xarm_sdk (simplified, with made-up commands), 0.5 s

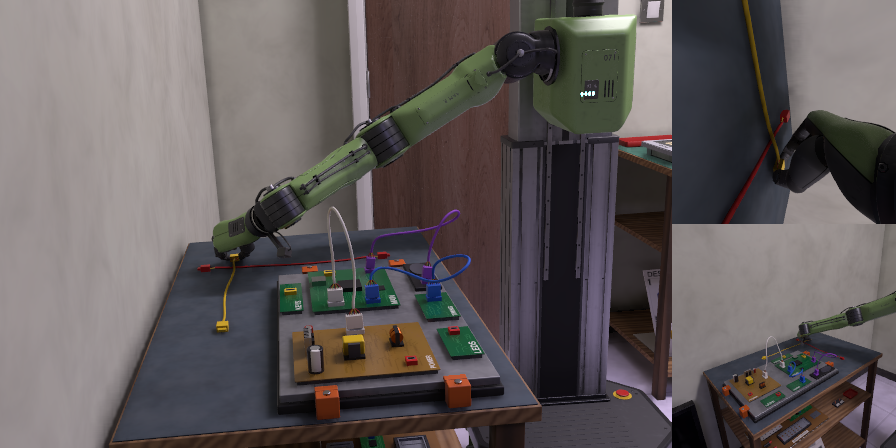R 174 -795 794, -77 -7 -64, 8 -100 1, 5, tips 15 32 124, 15 60 125, 7 44 67, -10 41 58. Base. Camera 1671 -613 1271, -96 3 -27, 4 100 -5
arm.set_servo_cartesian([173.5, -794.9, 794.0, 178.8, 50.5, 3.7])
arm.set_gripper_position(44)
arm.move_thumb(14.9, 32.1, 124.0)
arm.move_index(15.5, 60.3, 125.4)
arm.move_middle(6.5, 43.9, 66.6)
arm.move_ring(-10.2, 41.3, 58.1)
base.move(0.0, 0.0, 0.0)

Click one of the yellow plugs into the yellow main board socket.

arm.set_servo_cartesian([173.5, -795.2, 803.9, 178.8, 50.4, 3.8])
arm.set_gripper_position(0)
arm.move_thumb(16.9, 51.6, 117.2)
arm.move_index(18.5, 41.3, 118.3)
arm.move_middle(6.6, 44.9, 62.6)
arm.move_ring(-10.2, 43.2, 55.9)
